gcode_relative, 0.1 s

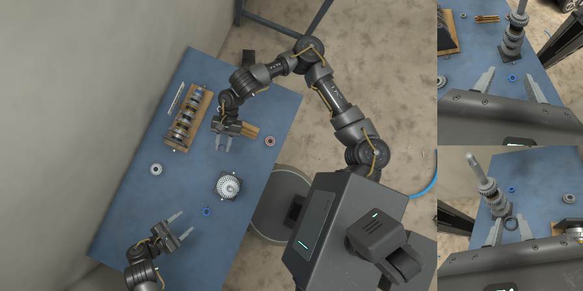R 497 -117 224, -17 75 -64, 97 22 0, 31. L 512 203 208, -38 -66 -64, -87 50 0, 62. Camera 467 -16 1231, 5 -10 -99, -91 -41 0

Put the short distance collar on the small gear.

T1 G91 G1 X-9.1 Y12.4 Z18.7 A0.2 B0.1 C1.0 S15.4
